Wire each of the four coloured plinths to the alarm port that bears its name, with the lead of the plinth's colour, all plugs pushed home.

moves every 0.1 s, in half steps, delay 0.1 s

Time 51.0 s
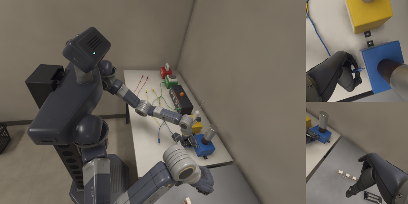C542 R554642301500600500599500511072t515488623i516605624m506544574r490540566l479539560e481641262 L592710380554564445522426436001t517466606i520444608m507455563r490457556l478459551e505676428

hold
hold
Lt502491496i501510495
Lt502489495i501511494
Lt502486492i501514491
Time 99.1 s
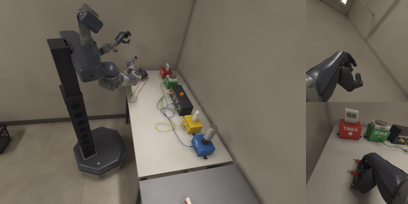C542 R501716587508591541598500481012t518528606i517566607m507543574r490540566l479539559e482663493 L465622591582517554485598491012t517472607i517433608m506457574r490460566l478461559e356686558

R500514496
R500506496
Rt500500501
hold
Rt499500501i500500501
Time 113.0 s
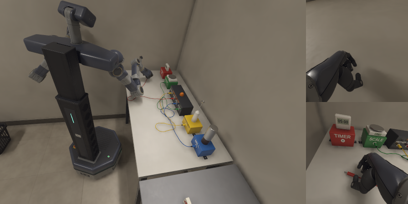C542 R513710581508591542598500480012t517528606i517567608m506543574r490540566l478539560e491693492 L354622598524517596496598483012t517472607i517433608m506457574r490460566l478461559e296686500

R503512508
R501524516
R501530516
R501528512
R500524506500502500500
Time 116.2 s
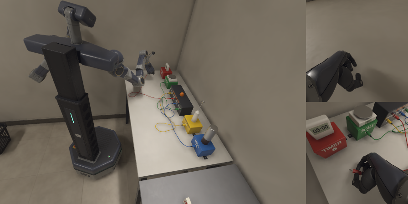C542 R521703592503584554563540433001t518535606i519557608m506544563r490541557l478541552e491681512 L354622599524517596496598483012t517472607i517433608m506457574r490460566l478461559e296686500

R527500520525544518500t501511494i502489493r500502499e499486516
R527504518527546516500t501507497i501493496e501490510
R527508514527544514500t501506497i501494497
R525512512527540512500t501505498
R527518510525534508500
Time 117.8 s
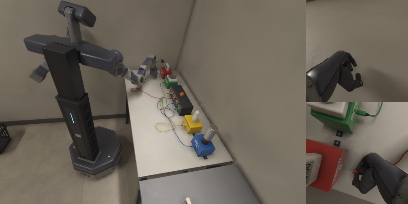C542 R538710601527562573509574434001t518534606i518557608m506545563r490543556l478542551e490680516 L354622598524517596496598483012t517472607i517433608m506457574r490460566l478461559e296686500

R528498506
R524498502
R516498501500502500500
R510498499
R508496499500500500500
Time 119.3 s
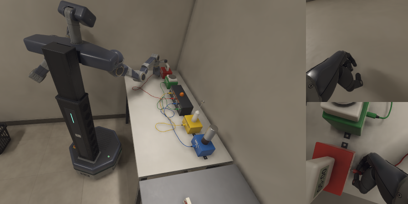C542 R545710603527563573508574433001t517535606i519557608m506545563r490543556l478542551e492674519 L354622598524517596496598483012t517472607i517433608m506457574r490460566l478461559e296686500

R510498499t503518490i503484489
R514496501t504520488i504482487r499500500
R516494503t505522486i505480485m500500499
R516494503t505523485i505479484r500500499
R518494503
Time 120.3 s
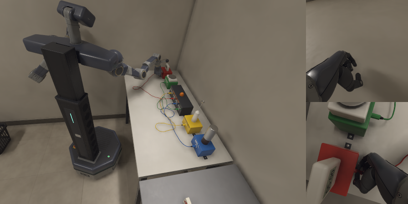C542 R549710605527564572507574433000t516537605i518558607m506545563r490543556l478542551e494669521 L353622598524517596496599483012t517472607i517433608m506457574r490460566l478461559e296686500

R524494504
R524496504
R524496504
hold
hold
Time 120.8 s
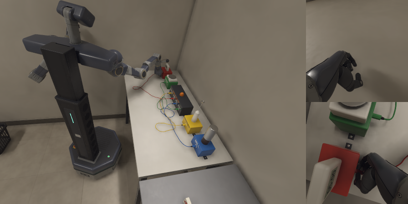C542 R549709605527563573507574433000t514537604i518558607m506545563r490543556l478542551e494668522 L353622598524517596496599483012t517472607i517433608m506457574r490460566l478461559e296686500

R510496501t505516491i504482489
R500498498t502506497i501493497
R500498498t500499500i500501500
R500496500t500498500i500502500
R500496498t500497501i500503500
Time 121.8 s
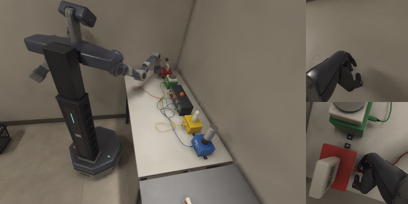C542 R546705604527563573507574433012t515529606i517569608m506543568r490542559l479539553e493671520 L354622599524517596495598483012t517472607i517433608m506457574r490460566l478461559e296686500

R443436488i500498500m500501504r500500504e496506498
R435434484r500500502l500500502e492506503
R429434485t501500500i500498500m500500502r500500502
R427438485m500500501r500500502l501500502
R431442485
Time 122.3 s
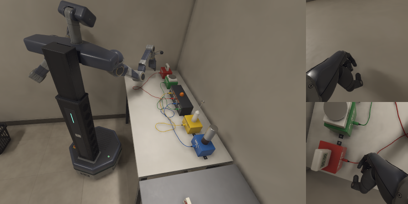C542 R529687601527563573508574434012t517528606i517567608m506543574r490541564l478539558e491674520 L354622598524517596496598483012t517472607i517433608m506457574r490460566l478461559e296686499

R437450486r500499501
R451462489
R465472492
R484484495
hold
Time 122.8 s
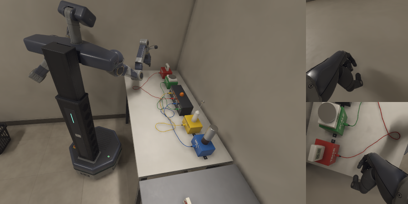C542 R516677598527563573508574433012t518528606i517567608m506543574r490540566l479539559e488674523 L354622599524517596496598483012t517472607i517433608m506457574r490460566l478461559e296686500

R500500498
hold
hold
hold
hold
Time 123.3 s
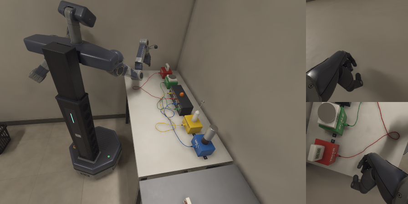C542 R515677598527563573508574433012t518528606i517567608m506543574r490540566l479539559e487674523 L354622599524517596496598483012t517472607i517433608m506457574r490460566l478461559e296686500

hold
hold
hold
hold
hold
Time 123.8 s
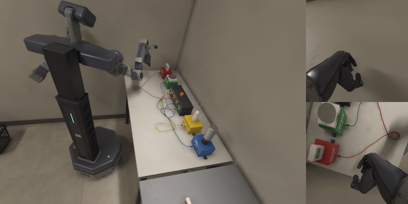C542 R515677598527563573508574433012t518528606i517567608m506543574r490540566l479539559e487674523 L354622598524517596496598483012t517472607i517433608m506457574r490460566l478461559e296686500

done
